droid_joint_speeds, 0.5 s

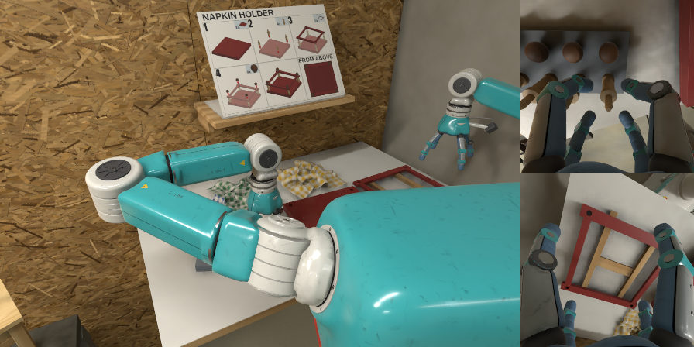R joints 85 54 -57 80 92 -105 -47, 538 -267 159, 0 1 -100, -1 100 1, 126, tips 0 -73 123, 72 0 123, 0 72 123, -72 0 123. L joints 71 83 -56 138 -80 90 26, 317 288 93, -1 0 -100, 70 -72 -1, 48, tips 0 31 124, 31 0 123, 0 -31 123, -31 0 123. Torso joints 376. Base. Camera -308 307 603, 87 -2 -49, -4 -100 -4

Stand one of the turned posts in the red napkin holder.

[0.00, 0.00, 0.00, -0.01, 0.00, 0.00, 0.01, 0.00, 0.000, 0.000, 0.000, 0.000, 0.000, 0.000, 0.000, 0.000, 0.000, 0.000, 0.000, 0.000, -0.15, -0.07, -0.10, 0.01, -0.24, -0.09, 0.02, 0.62, 0.000, 0.000, 0.000, 0.000, 0.000, 0.000, 0.000, 0.000, 0.000, 0.000, 0.000, 0.000, 0.000, 0.000, 0.000, 0.000]
